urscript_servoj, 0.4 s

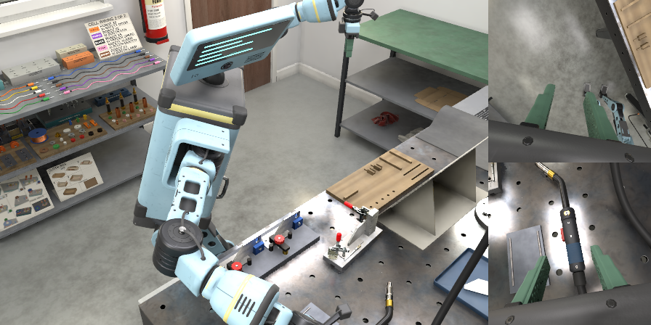R joints 88 103 -86 73 138 -67 -83, 341 -677 146, 47 39 -79, 64 -77 0, 56. L joints 135 40 -99 53 102 -109 7, 572 407 381, 0 0 -100, -10 -99 0, 40. Torso joints 472. Base. Camera 132 -1295 1125, 1 80 -59, 100 -3 -2
servoj([1.5277, 1.7906, -1.5042, 1.2809, 2.4093, -1.1647, -1.4509]) # right
rq_move(126) # right
servoj([2.3522, 0.6975, -1.7309, 0.9184, 1.7748, -1.9031, 0.1218]) # left
rq_move(163) # left
set_torso([0.472])
set_base([0.000, 0.000, 0.0000])

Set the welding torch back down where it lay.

servoj([1.5319, 1.7991, -1.4692, 1.2838, 2.3909, -1.1966, -1.4258]) # right
